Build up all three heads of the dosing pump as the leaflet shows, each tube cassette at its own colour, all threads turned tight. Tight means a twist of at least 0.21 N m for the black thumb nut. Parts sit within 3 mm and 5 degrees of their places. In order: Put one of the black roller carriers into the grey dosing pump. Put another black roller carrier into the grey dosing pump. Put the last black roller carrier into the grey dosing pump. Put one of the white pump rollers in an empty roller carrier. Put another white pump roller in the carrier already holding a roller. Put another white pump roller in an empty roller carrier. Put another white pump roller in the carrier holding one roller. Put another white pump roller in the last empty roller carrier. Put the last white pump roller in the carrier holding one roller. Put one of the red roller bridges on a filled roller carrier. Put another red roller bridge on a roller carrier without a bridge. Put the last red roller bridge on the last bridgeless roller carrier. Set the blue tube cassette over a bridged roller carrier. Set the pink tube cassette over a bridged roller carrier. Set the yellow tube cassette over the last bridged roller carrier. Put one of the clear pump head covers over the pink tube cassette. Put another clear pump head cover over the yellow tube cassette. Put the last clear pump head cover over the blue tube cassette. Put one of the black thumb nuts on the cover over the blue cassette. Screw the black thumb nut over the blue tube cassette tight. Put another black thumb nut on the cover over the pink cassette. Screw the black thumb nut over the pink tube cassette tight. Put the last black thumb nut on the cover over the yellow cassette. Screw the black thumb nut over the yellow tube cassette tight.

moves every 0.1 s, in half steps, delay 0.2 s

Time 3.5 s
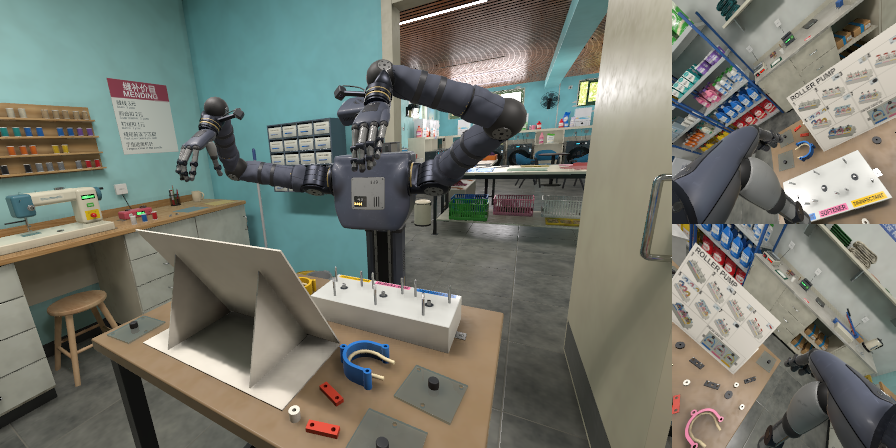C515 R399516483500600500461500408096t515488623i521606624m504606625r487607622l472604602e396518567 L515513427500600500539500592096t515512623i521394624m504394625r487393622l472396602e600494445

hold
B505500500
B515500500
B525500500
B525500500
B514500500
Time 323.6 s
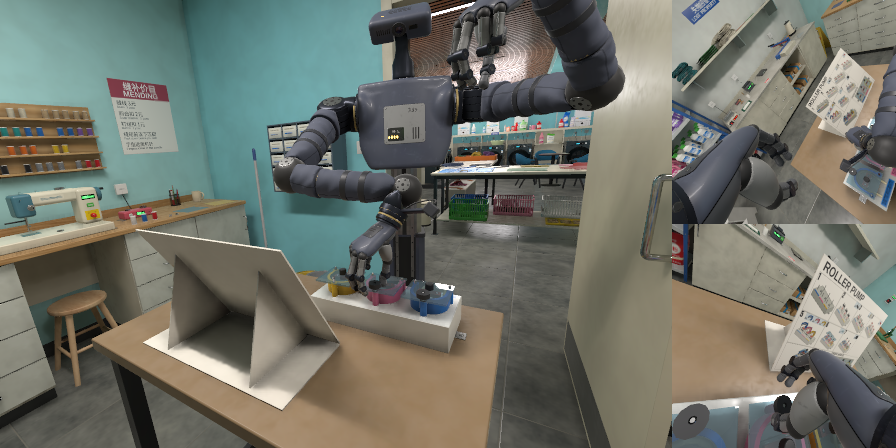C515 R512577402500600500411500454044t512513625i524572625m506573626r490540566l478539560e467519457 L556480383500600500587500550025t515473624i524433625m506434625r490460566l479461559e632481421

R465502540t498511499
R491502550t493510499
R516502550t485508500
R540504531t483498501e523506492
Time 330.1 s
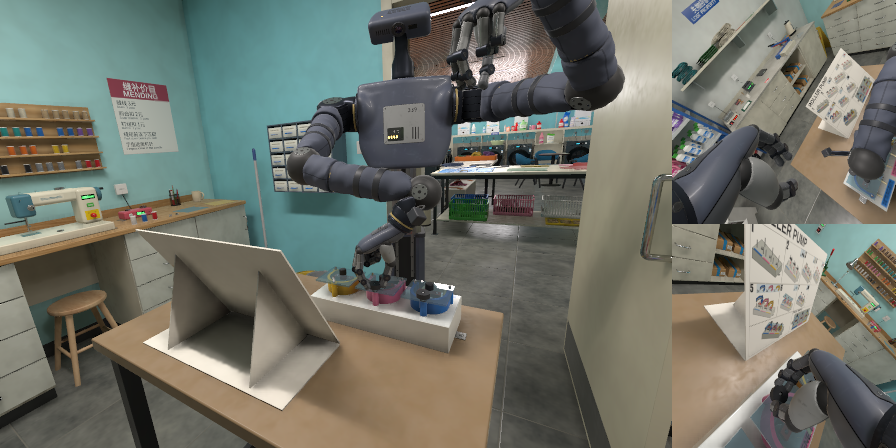C515 R515577408499600500406499534017t516530624i525562625m506562625r489543556l478542551e480513449 L556480383500600500587500549025t515473624i524433625m506434625r490460566l479461559e632481421

hold
R498500501500500500500
hold
Rt502525491i497486495m500488495
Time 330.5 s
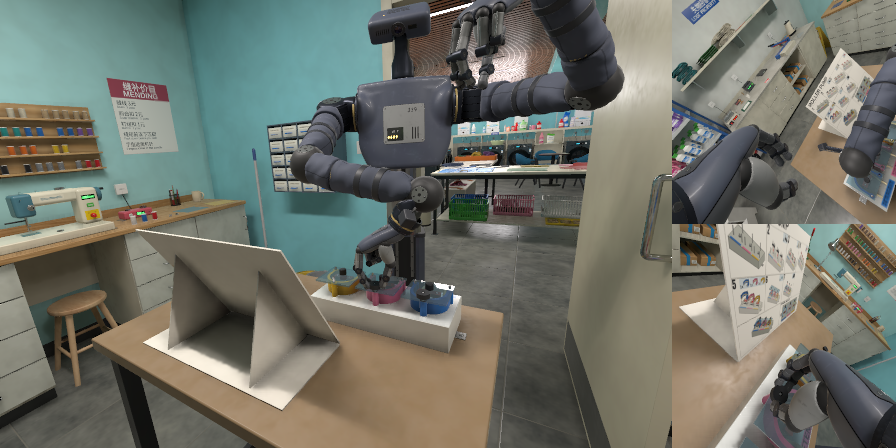C515 R515577408499600500407499536018t516529624i525562625m506562625r489543556l478542551e480513448 L555480383500600500587500549025t515473624i524433625m506434625r490460566l479461559e632481421

Rt501509498i499495499m500496499
Rt500499500i500501500m500501500
R500500500t500498500i500502500m500502500
Rt500498500i500504500m500503500
Rt501497500i500504500m500504500
Rt500493500i499509500m500508500r500498504l501498502
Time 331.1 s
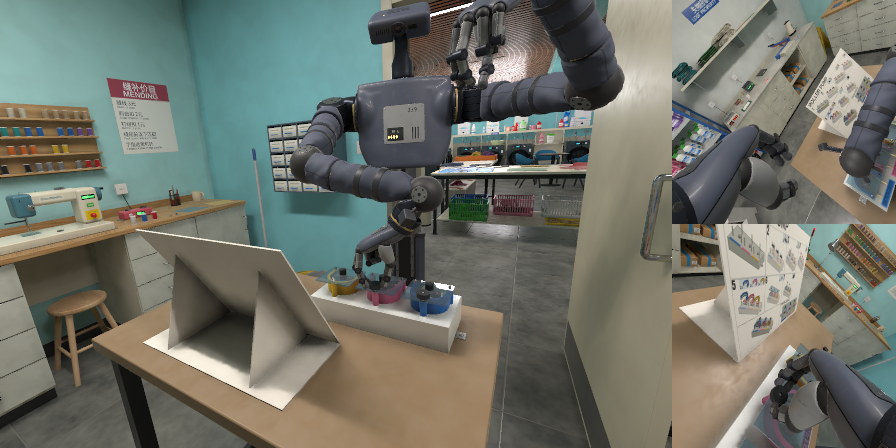C515 R515577408499600500407499536023t516526624i525564626m506565626r489543556l478542551e480513448 L555480383500600500587500549025t515473624i524433625m506434625r490460566l479461559e632481421

Rt500495500i499507500r500499503l500499503
Rt499497500r500498507l501498506
Ri500501500r500499504
R500500500500494500500l500500503
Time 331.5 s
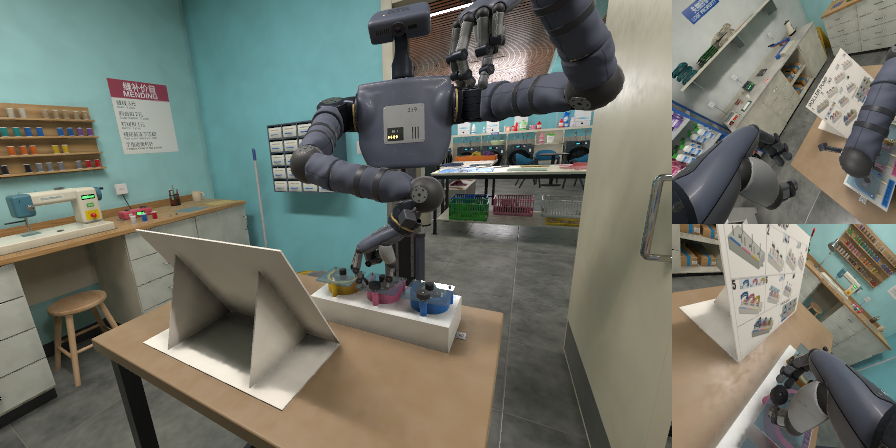C515 R515577408499600500407499536036t516521624i524572626m506572626r490542559l478540553e480513448 L555480383500600500587500549025t515473624i524433625m506434625r490460566l479461559e632481421

R500500500500460500500r500500502l500500502e480482497
R500498500500422500500
R498498501500404500500r500500502
R498500501500402500500r500500502l501500501e446462505
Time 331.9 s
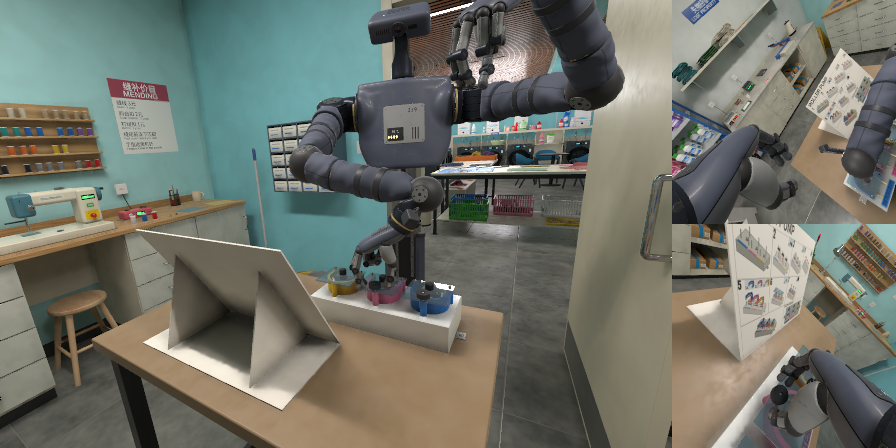C515 R515577408499600500401499517037t515521624i524573626m506573626r490541563l478540558e476510448 L556480383500600500587500549025t515473624i524433625m506434625r490460566l479461559e632482421

R498500501500402500500
R500498500500402500500e439456513
R501500502500402500500r500499501
R501500502500402500500e435454522
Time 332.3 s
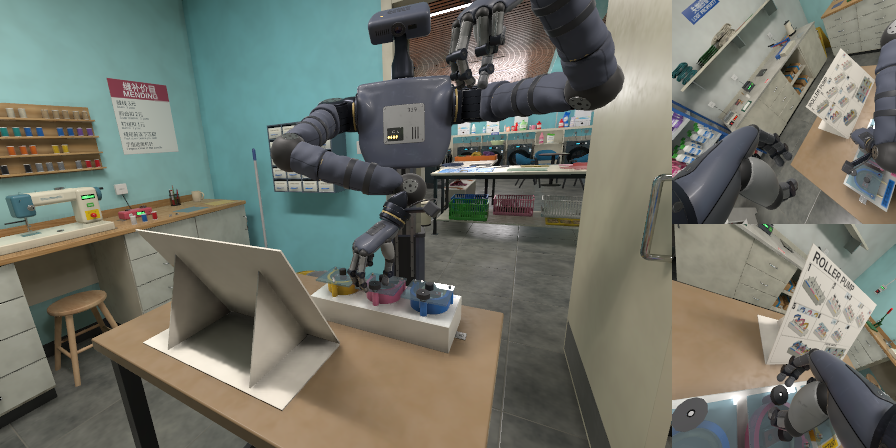C515 R515577408499600500416499446037t515521624i524573626m506573626r490541565l479539559e464501450 L555480383500600500587500549025t515473624i524433625m506434625r490460566l479461559e632481421

R501500502502402499500
R500498500501404497500e438456532
R497500499499404498500
R497500499499408498500e459452525
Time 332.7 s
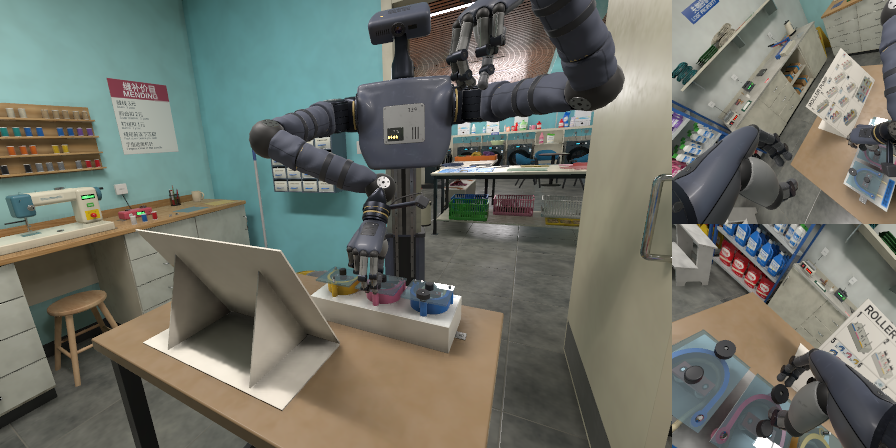C515 R515577409499600500473500404037t515521624i524573626m506573626r490540566l479539559e451492455 L555480383500600500587500549025t515473624i524433625m506434625r490460566l479461559e632481421

R499498498499442498500
R501496497499480498500
hold
Rt500504500i500495500m500495500
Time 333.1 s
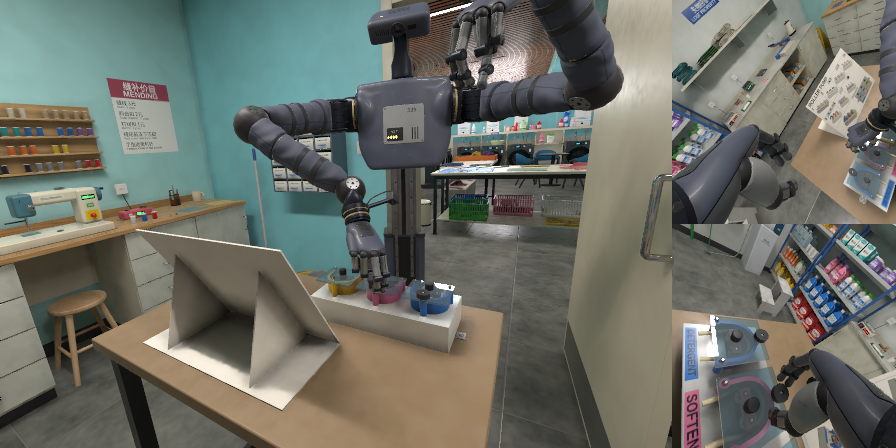C515 R515577409500600499526499403037t515521624i524573626m506573626r490540566l479539559e445485458 L555480383500600500587500549025t515473624i524433625m506434625r490460566l479461559e632482421

Rt500505500i500494500m500494500
Ri500494500m500494500
Rt500504500i500494500m500494500
Rt500504500i500494500m500494500
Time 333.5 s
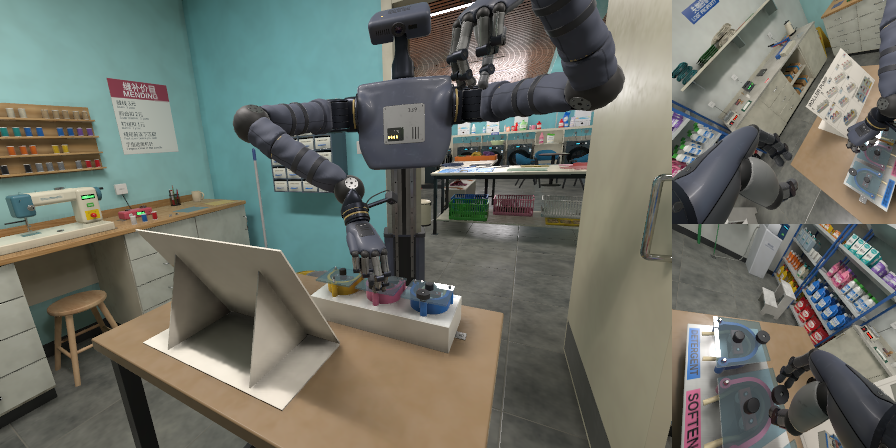C515 R515577409500600499526499403029t515524624i524568626m506568626r490540566l479539559e445485458 L555480383500600500587500549025t515473624i524433625m506434625r490460566l479461559e632481421

Ri500498499m500499499
Rt500504500i499500499
Rt500507499i499494499m500495498
Rt502519494i498487497m500487496r500500497l500500498
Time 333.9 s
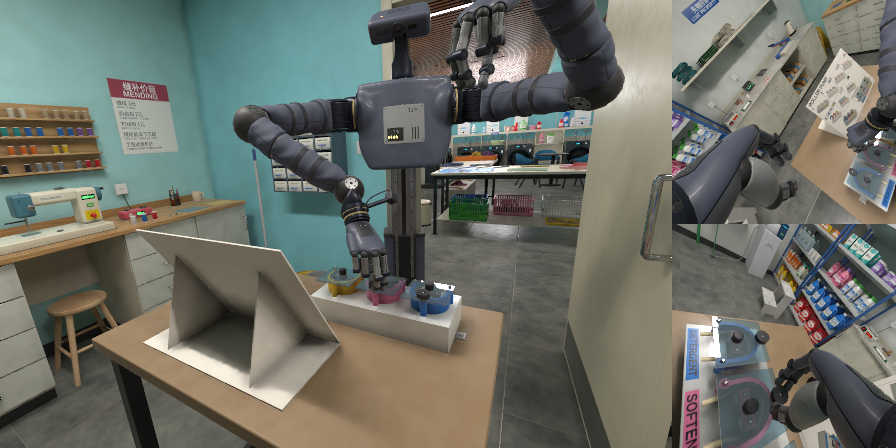C515 R515577408500600499525499403023t515528624i524565625m506566625r490540566l479539559e445485458 L555480383500600500587500549025t515473624i524433625m506434625r490460566l479461559e632481421

Rt503530488i497481494m499481493
R500500500500506500500t504532486i497480493m499481492r500500497l501500497
R500500500500536500500t504533485i497480492m499481491r500500497
R500500500500568500500m500482492l501501498
